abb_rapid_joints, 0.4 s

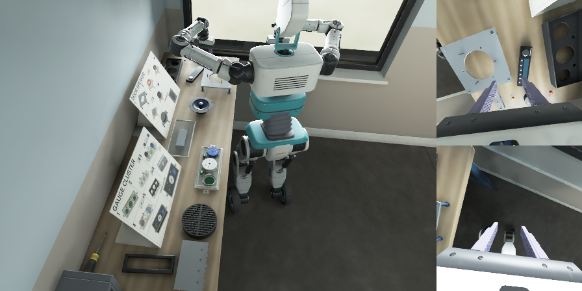R joints 98 34 -88 110 -83 93 81, 409 -110 125, 1 0 -100, -8 -100 0, 65. L joints 121 59 -120 100 104 -79 9, 484 323 127, 10 -5 -99, 45 89 0, 70. Torso joints 351. Base. Camera -1166 608 1225, 64 -15 -75, -20 -98 3
T_ROB_R: MoveAbsJ [97.8,33.8,-88.2,110.0,-82.6,93.3,81.0], vmax, fine, tool0;
T_ROB_R: g_MoveTo 64.6;
T_ROB_L: MoveAbsJ [120.8,58.9,-119.8,99.7,103.9,-78.5,9.4], vmax, fine, tool0;
T_ROB_L: g_MoveTo 69.8;
Set_torso [350.8];
Set_base [0.0,0.0,0.0];

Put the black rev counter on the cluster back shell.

T_ROB_R: MoveAbsJ [97.8,33.8,-88.2,110.0,-82.5,93.3,80.9], vmax, fine, tool0;
T_ROB_L: MoveAbsJ [110.2,48.3,-115.0,77.0,108.7,-73.3,-19.0], vmax, fine, tool0;
Set_base [-0.2,0.0,0.0];
